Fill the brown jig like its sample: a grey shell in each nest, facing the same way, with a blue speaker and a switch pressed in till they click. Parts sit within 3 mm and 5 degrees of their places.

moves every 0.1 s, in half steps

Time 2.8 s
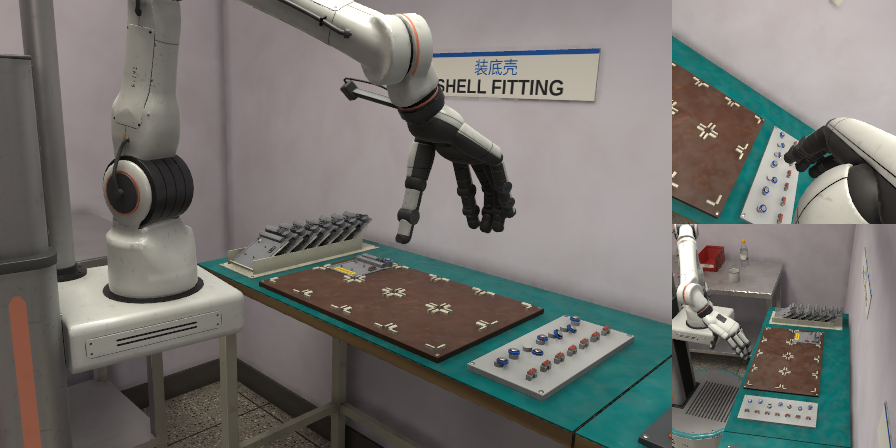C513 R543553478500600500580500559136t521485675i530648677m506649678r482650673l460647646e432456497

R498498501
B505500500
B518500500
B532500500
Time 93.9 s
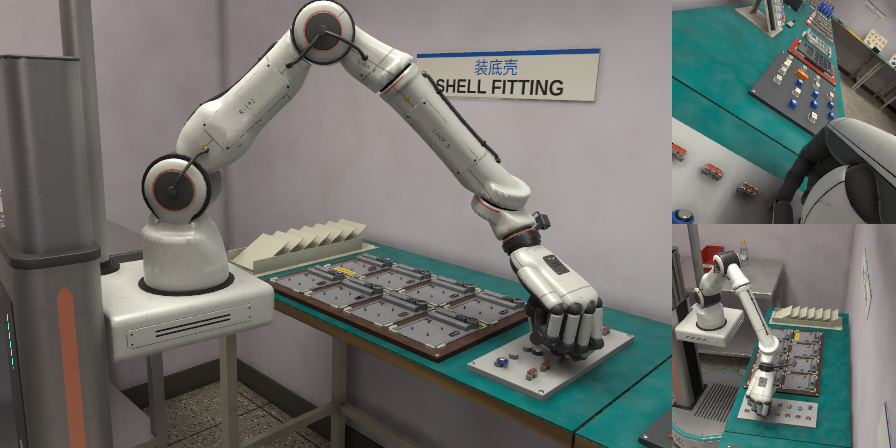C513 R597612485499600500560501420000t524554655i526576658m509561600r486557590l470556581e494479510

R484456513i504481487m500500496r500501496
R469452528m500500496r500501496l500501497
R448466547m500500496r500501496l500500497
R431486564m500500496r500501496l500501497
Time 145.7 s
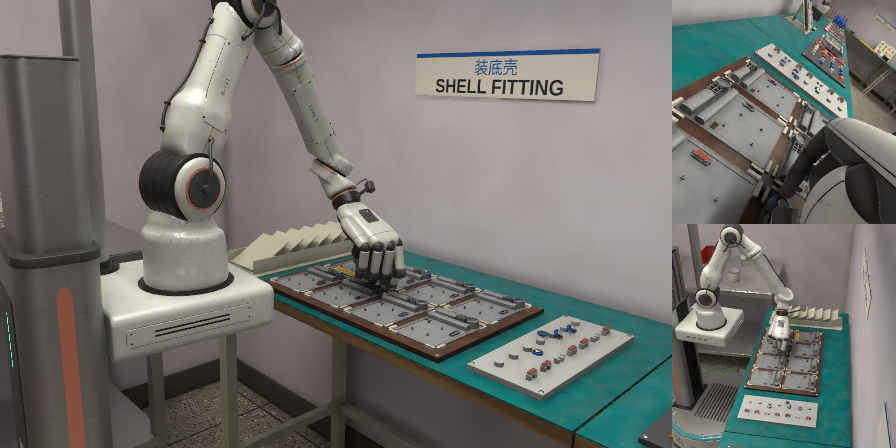C513 R525611567500600500568500426003t525549655i525583656m509564589r486561579l469559572e458464540

hold
R502500499
hold
Rt501508496i501494498
Rt500503499i500498500
R499498498t500499500i500501500
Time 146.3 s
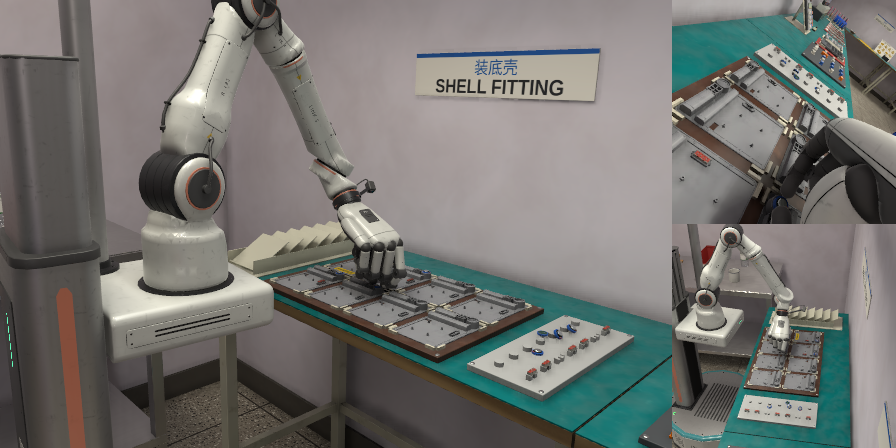C513 R525611567500600500568500426003t525549655i525583657m509564589r486561579l469559572e459464540

Rt500498500
R499496498t500497500i500503500
R495488504t500495500i499506500m500499505r500498503l501498503
R489480509t500493500i499509500m500499508r500496505l500498504
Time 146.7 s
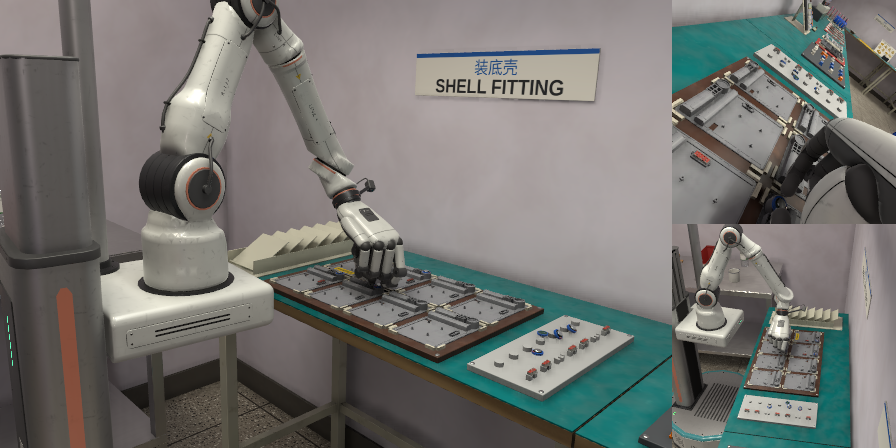C513 R524610567500600500568500426008t524546655i525586657m509563590r486561580l469559572e458464540

R481486518m500499508r500496509l501497508
R477496526m500500509r500496506l500499506
R484506518m500500508r500500508
R494512505m500499507l501500502
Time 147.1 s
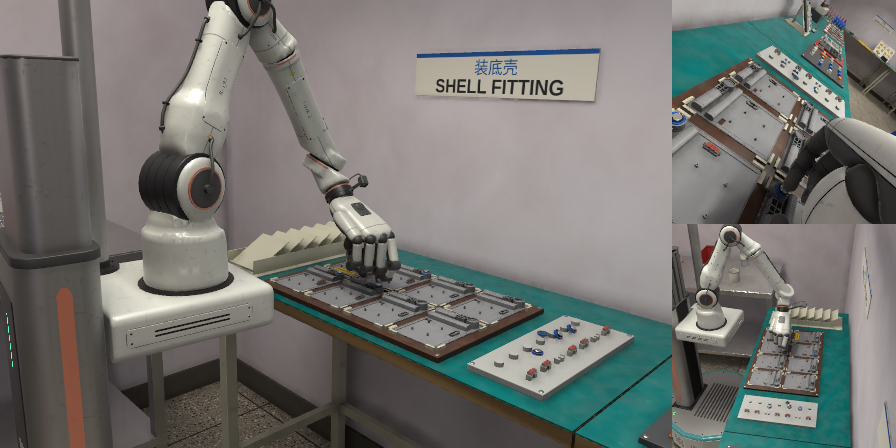C513 R521608572500600500568500426016t524540655i524593657m509562601r486556589l469556580e456464541

R499522498m500500503r500501505l501500502
R500528497m500500502l501500502
R497536497l500500503
R497540497
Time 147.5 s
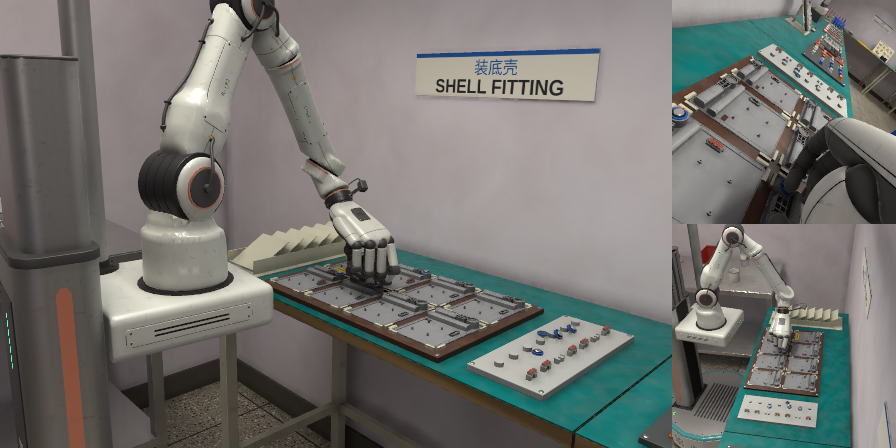C513 R521611572502600500567499426015t524540654i525590652m509562605r486557594l470556583e458465543

R497520497i499504506
R496496495i498504508l501499501
R491480492i498505508
R486474486i498505505
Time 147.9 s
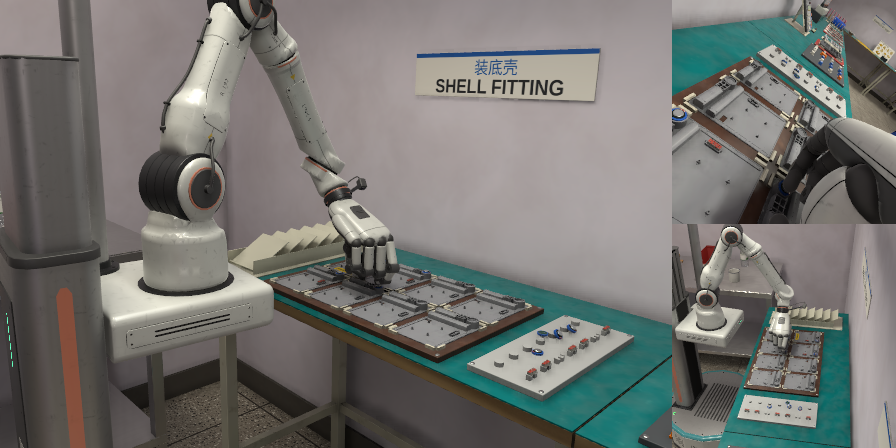C513 R520609571501600500567499426016t524540655i524593658m509562605r486557594l470555585e456464541

R490480488
Ri501499498
Ri501498497
hold
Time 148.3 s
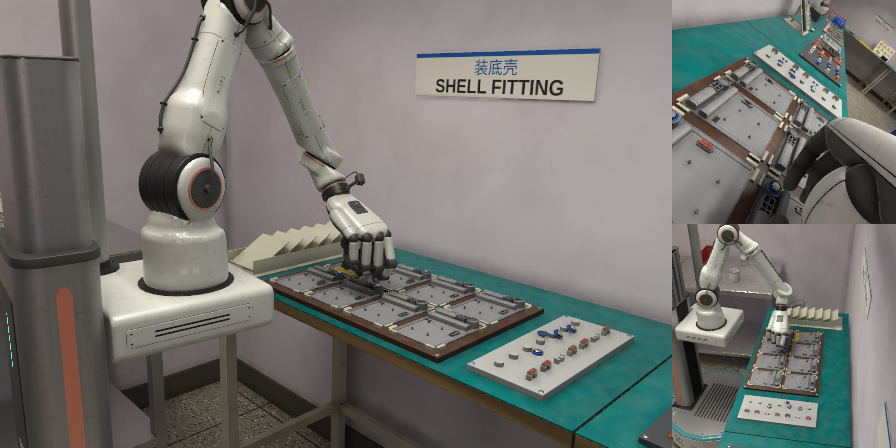C513 R519607570500600500568500426017t524540655i524594658m509562605r486557594l470555585e454462538

R502496499t500503500i501495499
R506484495t500501499i500497499
R516474485t500503499i500495498m500500498r500501497l500501498
R539478466500502500500t500503500i500498500m499500500r500501500l500501500
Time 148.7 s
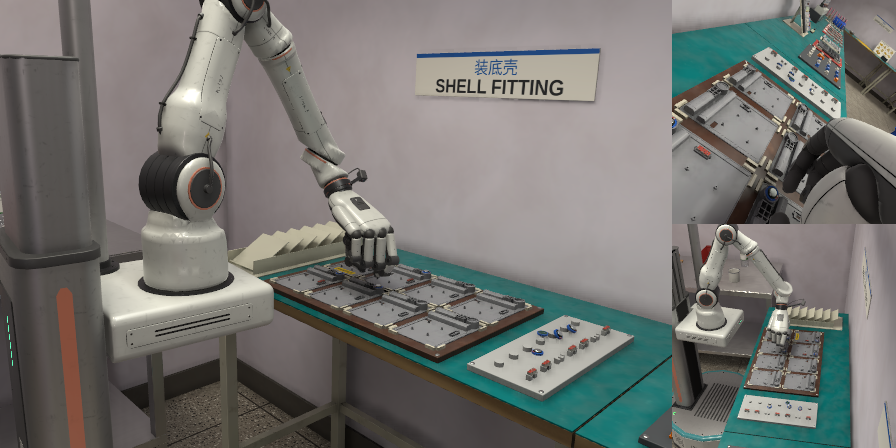C513 R521604569500600500568500426013t525542654i525590656m509562605r486557594l470555584e453461536

R562492449t500501499i500497499m500500499r500500499
R577498440500502500500t500500501i500500501m500500501r500500501l500499501
R582498433t500499500i500499500
R585498430500504497500t501504499i501496499m500500498r500500498l500500498
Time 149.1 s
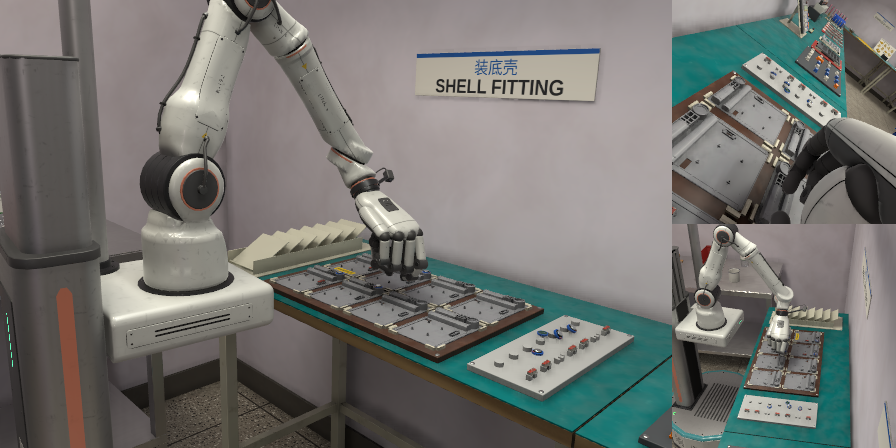C513 R534603559499600501567501426011t524543654i525589656m509562605r486557593l470556584e458462532

R584500432t500501500i500499500m500500501r500500501l501500500
R587498432497502497500i500501500r500500501
R585498430497502497500
R585498433497504497500
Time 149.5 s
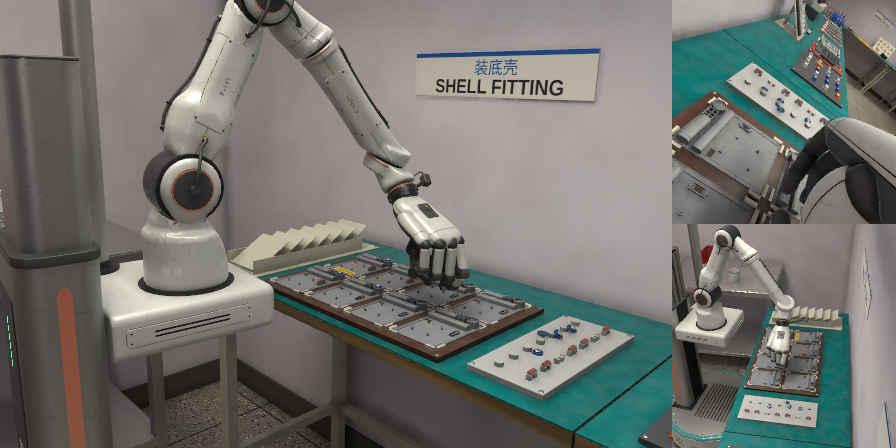C513 R555603543499600501565502424009t525544654i525589656m509562605r486557594l470555584e467464529

R587498432
R585498433499502496500
R584500432499504496500
R585500430
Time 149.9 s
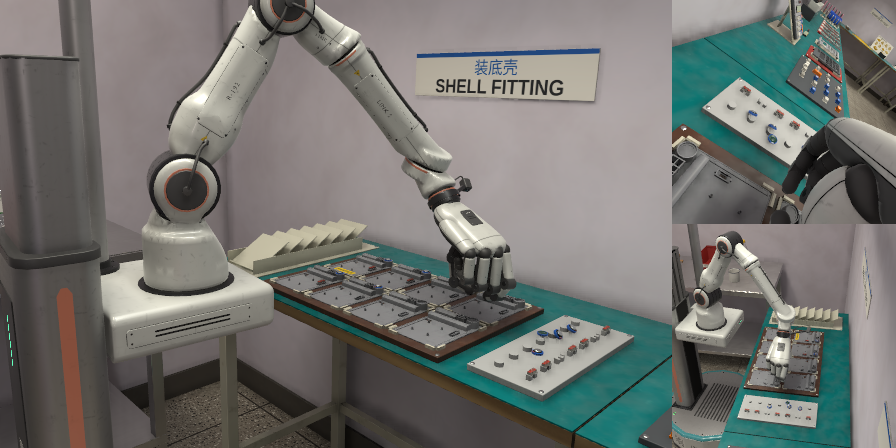C513 R573603528499600501563501423010t525544654i525589656m509562606r486557594l470555584e477468525

R585498433497502497500
R585498433497502497500
R585498433499504498500
R584498432
